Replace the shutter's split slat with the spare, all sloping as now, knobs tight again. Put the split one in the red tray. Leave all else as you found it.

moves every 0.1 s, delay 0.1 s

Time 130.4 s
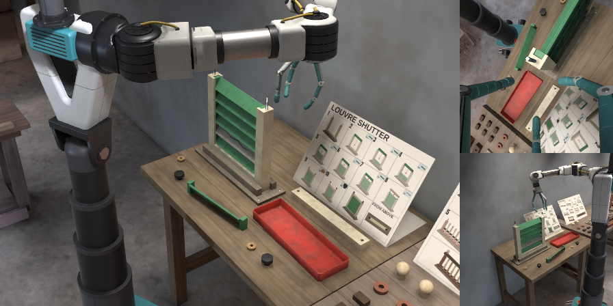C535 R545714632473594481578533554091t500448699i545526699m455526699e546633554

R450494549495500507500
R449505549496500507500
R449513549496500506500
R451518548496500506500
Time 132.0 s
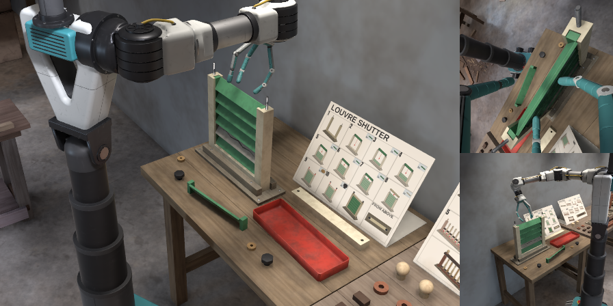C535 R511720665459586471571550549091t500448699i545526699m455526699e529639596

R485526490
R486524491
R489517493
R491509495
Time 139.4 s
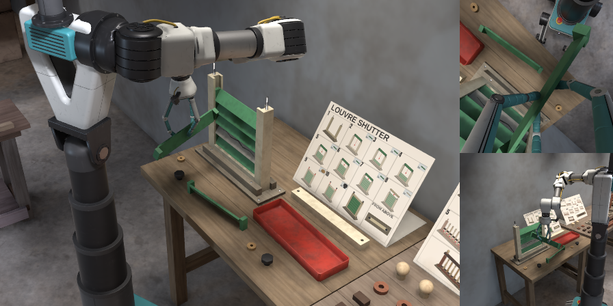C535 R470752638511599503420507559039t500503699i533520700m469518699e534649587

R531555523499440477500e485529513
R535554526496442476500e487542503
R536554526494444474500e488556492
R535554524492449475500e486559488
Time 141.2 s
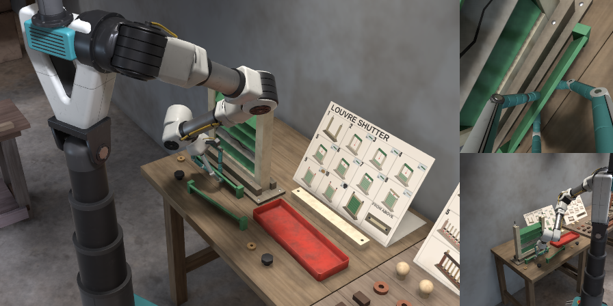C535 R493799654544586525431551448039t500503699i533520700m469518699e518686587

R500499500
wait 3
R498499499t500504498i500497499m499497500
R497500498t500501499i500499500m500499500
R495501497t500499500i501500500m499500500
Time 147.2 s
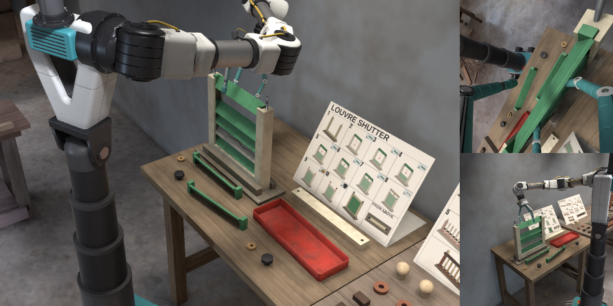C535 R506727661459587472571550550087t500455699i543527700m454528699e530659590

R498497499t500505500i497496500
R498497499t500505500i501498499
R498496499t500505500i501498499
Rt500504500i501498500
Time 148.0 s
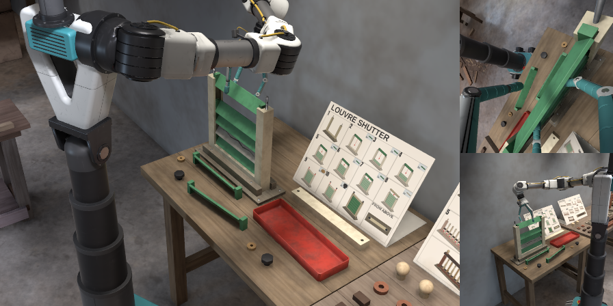C535 R506726661459587471571550550079t500467699i544527700m454528699e530658590

R499497499t500504500
R499497499t500504500
R499497500t500504500i500499500
R498497500t500504500i500499500
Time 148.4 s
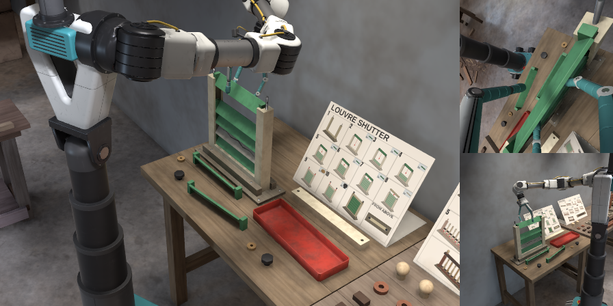C535 R506726661459587471571550550076t500472699i544527700m454528699e530658590

R498497500t500504500
Rt500504500
R499497499t500504500
R499497499t500504500
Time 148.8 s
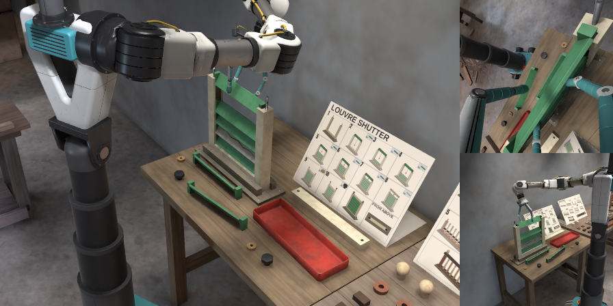C535 R506725662459587471571550550073t500477699i544527700m454528699e530658590

R499496499t500504500
Rt500504500
R498497500t500504500
R498497500t500504500
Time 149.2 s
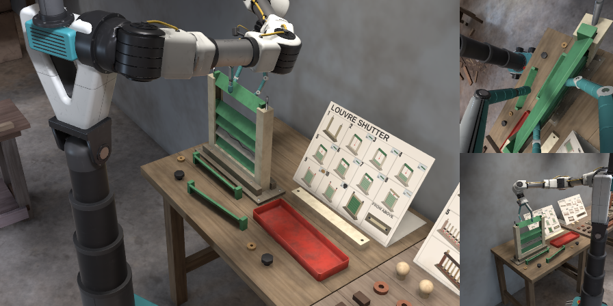C535 R506725662459587471571550550069t500483699i544527700m454528699e530658590

R498497500t500504500
Rt500504500
R499497499t500504500
R499496499t500504500e501494501
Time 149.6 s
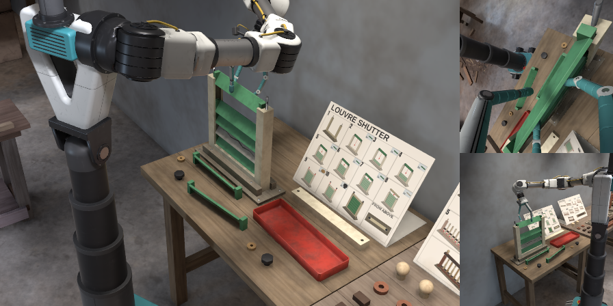C535 R506724662459587471571550550066t500488699i544527700m454528699e530657590

Rt500504500e501492502
Rt500504500
R499497500t500504500e501491501
R498497500t500504500e500495501
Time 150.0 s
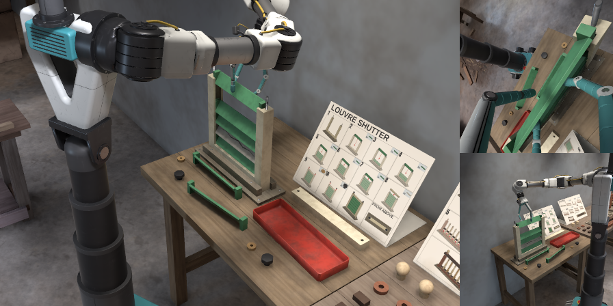C535 R506723662459587471571550550062t500493699i545527700m454527699e531655590

Rt500500499i498498500m502498500
R498497500t500503499i493495500m508495500
R499497499t500502499
R499497499t500503499i493495499m507495500
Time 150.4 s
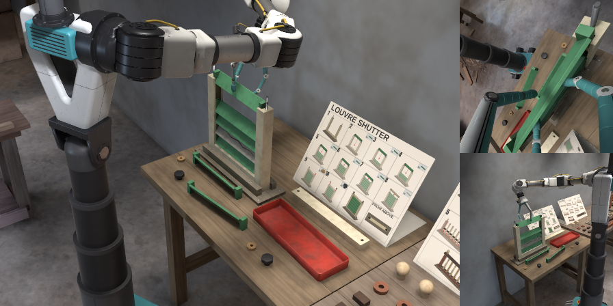C535 R506723662459587472571550550059t500496698i543526700m455527699e531654590

R498497499t500504499i494495499m506495499
Ri495496499m505495499
Rt500504500i496496500m505495500
Rt500503500i495496500
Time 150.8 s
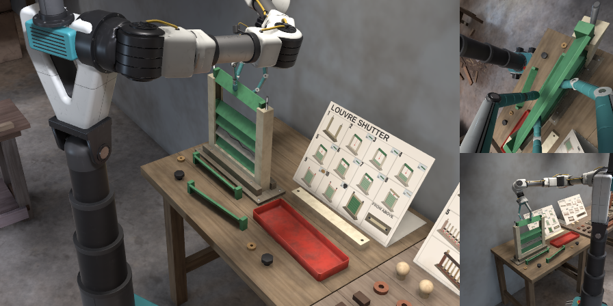C535 R507723662459587472571550550047t500501697i537523699m462525699e531654590

Ri496496500m505495500
Rt500503500i495495499m505495499
Rm505494499
Rt500502500i495495499m505494499
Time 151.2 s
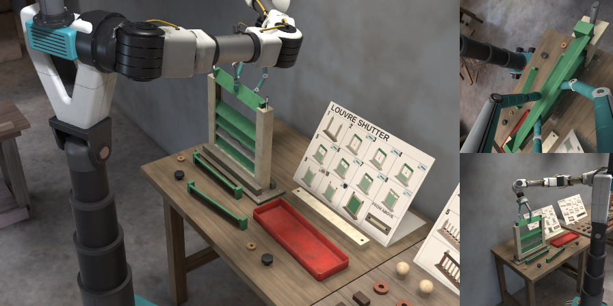C535 R507723662459587472571550550046t500504697i535522699m464524699e531654590

R497497499t500503500m505494500
R498495499
R498491500i496495500
R498483500t500502499
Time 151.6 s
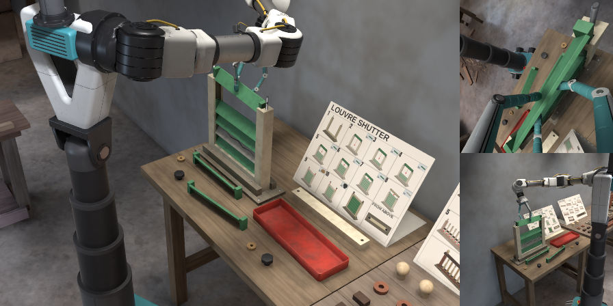C535 R507722662459587472571550550044t500505698i533521699m466523699e531654590

R496476498m504493499
R491467494t500504498e507477495
R482464488501499500500t500505497i499498500m502495499e511475489
R468471478503496500500e515479480
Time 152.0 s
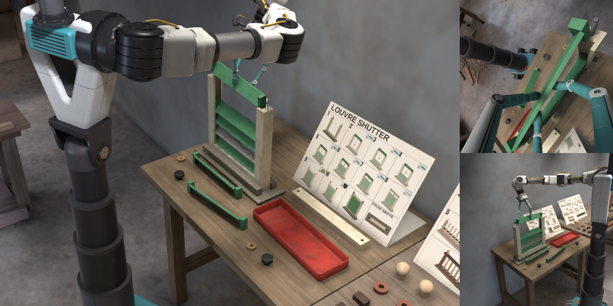C535 R505715661460587472571549550039t500504699i530519699m468521699e532651590

R454484468508488500500
R446496462516473500500t500504499i500495500m500496500
R444505461524458499500
R448513464528448498500
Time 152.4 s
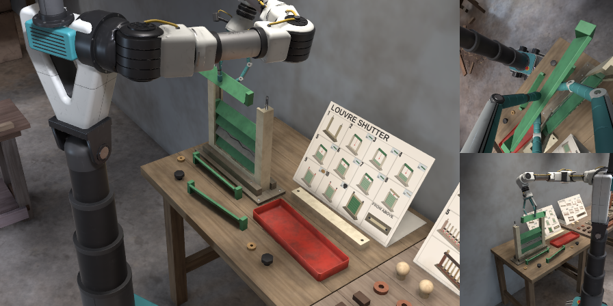C535 R492710652465590475561542567039t500504698i530520699m467520699e537646582

R454522469528443497500
R466532477526441495500t500506497i501496499
R477543485523440492500e501521488
R488552493521439490500e498526491
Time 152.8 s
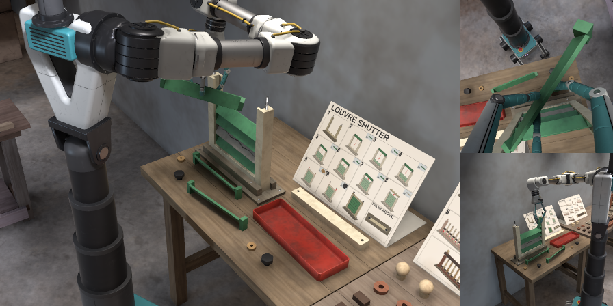C535 R480719643482598488506513599039t500503699i531519699m467520699e540651574

R496558498518438488500e496530492
R500563500515437485500
R502564502512437482500
R502565502510437480500
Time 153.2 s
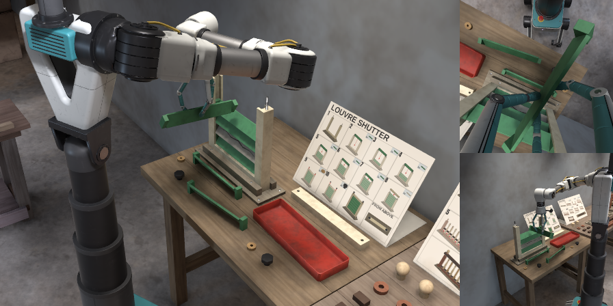C535 R480739643500600502440499580039t500504698i531519699m467520699e539660572

R502565503507438477500t500505498i501495500m500495500e490522505
R502565502504439475500e488519511
R503566502501440473500e485518517
R503566502498440471500e481519522
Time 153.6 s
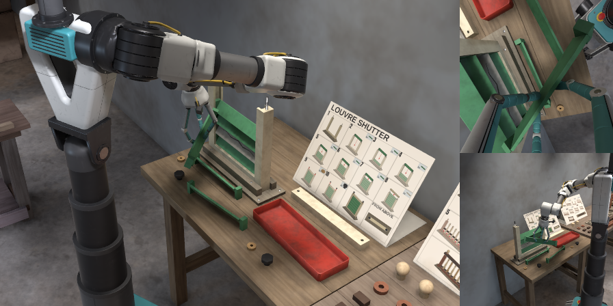C535 R482760645519597516404515523039t500503698i531519699m467520699e535668574

R503566502496443470500e478520525
R503564502495452473500e476529518
R502561502495464478500e476539504
R501553500497479487500
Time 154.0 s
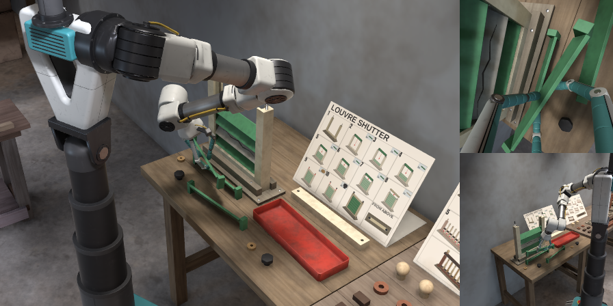C535 R485782647536589529418545464039t500503698i531518699m467520699e528675582

R500544499
R499530499500497498500
R499519500
R499510500
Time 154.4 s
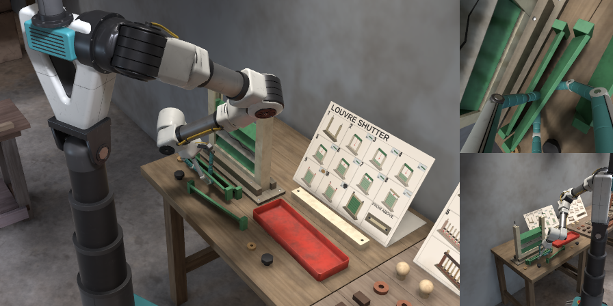C535 R485796647539586532427550453039t500503698i531518699m467520699e522686582

R499506500
hold
hold
hold
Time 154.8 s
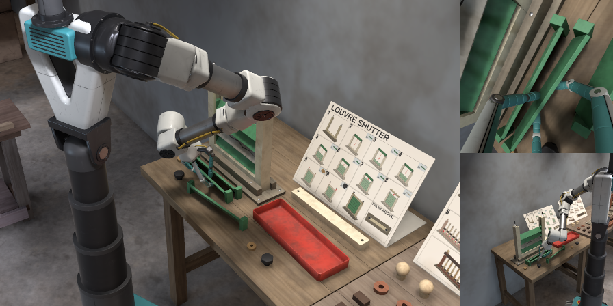C535 R485798648539586532427550453039t500503698i531518699m467520699e521688582

Ri501496500m500496500
R498500499500500499500t500503499i500498500m500498500
R497501498t500499500i501500500m499500500
R495502497i501500500
R495501496t500498500i502500500m498501500
R494497495t500498500i502501500m497501500
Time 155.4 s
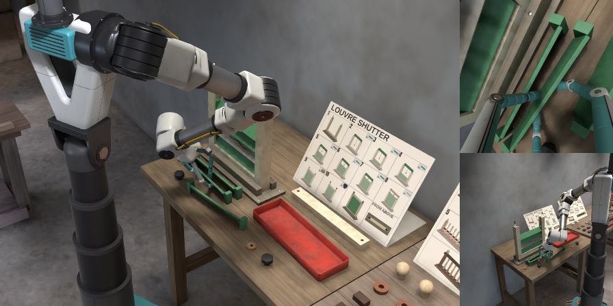C535 R485799647540586532428551453039t500501699i532519699m467520700e520688582

R492492494t500497500i503502500m497502500
R490485493t500486500i508505500m492504500
R487479491501500500500t500489500i503501500m498501500
R487468490501503502500t500482500i506503500m495503500
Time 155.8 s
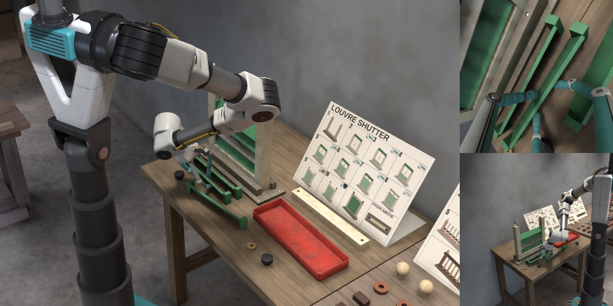C535 R482797645540586532428551453046t500496699i535521699m463522700e520688582

R488457491502508506500t500477500i508504500m492504500
R496447497504523515500t500474500i513507500m487507500
R505442503505539523500t500477500i515508500m485508500e527479475
R514439510506552529500t500481500i515509500m485509500e527477472
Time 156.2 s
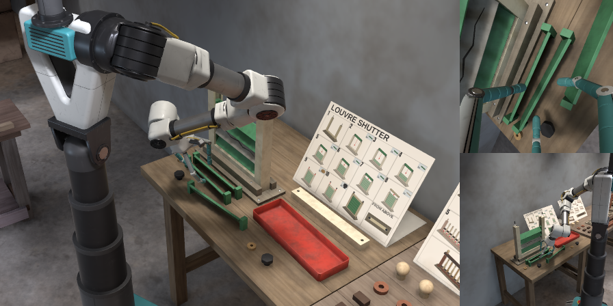C535 R479785643537588531421547461080t500467699i545526699m453527700e524685579

R518438514504558530500t500487500i510506500m490506500
R519437515502560528500i504502500m496502500
R519438515499561527500i499499500m501499499
R519439515496562524500i497498500m503498499
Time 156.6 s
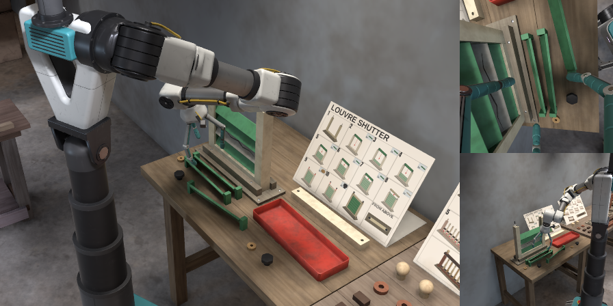C535 R483766646521596518404517520115t500448699i560534699m439535700e532678570

R520441515493562522500i496498500m504498500e511478498
R521446516489563520500i496498500m504498500e507480506
R522453517486563518500i496498500m504498500e505481509
R524463519483563515500i496498500m504498500e500486515
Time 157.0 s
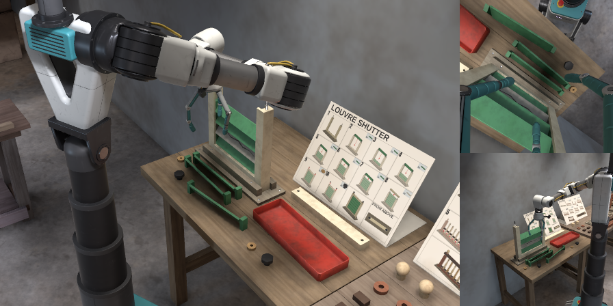C535 R489747650502600504439498579109t500448699i556532699m443533699e536672569

R527472521480563513500i496498500m504498500e497487520
R530483523477562510500i496498500m504498500
R533492524475561508500i496497500m504497500
R535503526472560505500i496497500m504497500
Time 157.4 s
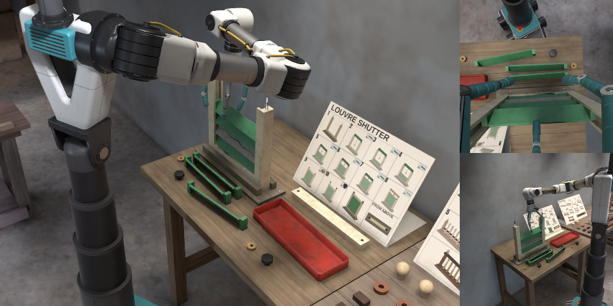C535 R497737655482598488506513599101t500448699i551530699m448530699e535667575

R536510526470557503500i496497500m504497500
R530515522473547502500i497498500m504498500
R523514517479535500500
R514509509487520499500
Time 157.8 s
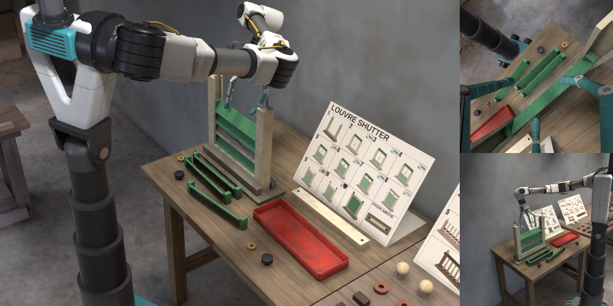C535 R508739663463590475560544567094t500448699i546526699m453527699e528667589

hold
hold
R500499499500501499500
hold
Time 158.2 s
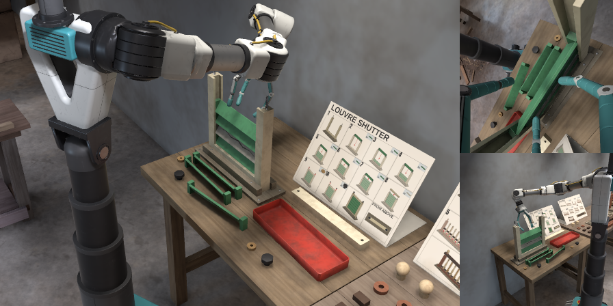C535 R511741665459586471571550550093t500448699i546526699m454526699e523666596

hold
R495505498
R491513495
R487522492
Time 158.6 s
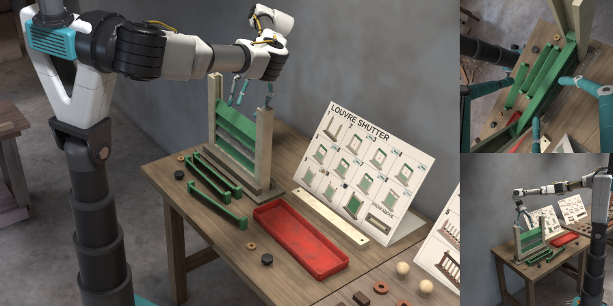C535 R511742665459587471571550549093t500448699i546526699m454526699e523666596

R485528489
R486524491
R489518492
R492509495
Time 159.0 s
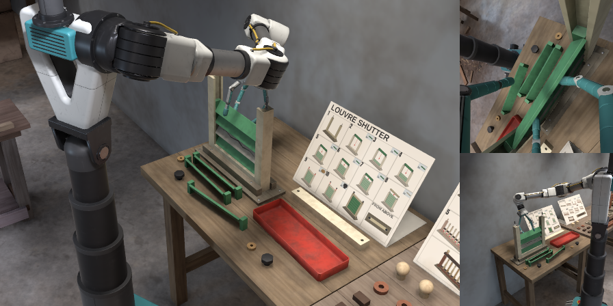C535 R508750663459587471571550549093t500448699i546526699m454526699e523671593

R493503496
R495498498
R497493499e503494499
R498484499
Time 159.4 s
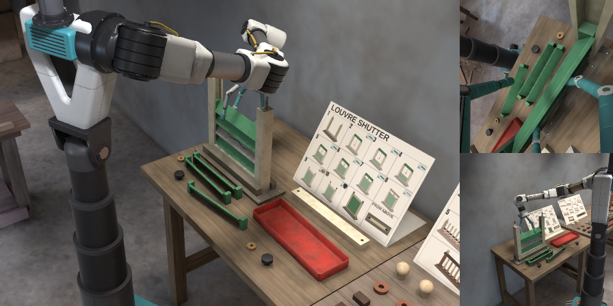C535 R506752661459587471571550549093t500448699i546526699m454527699e523673591

R498473499
R498464499i499499500
R498458499m500498500
R498456499
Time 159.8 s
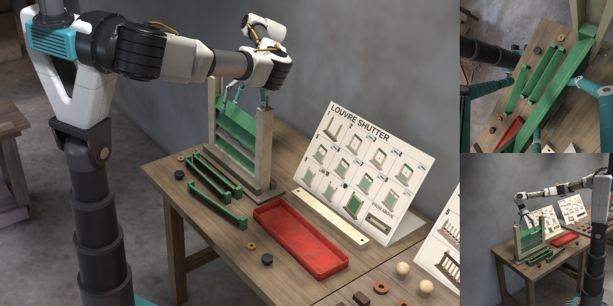C535 R506746661459587472571550549093t500448699i546527699m454528699e526670590

R498457499e509477498
R498462500m501497501e509473499
R498469499500500500500t500503500i500499500m503497500
R498480499t500505500m504497500
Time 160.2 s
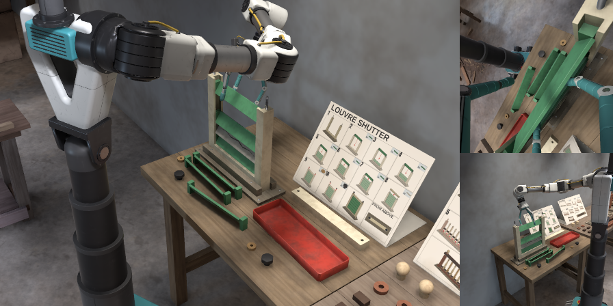C535 R506732661459587472571549550093t500448699i545527699m454527699e529663589

R498488499t500505500
Rt500505500m500499500
R498496500t500505500i500499500m499499500
Rt500505500
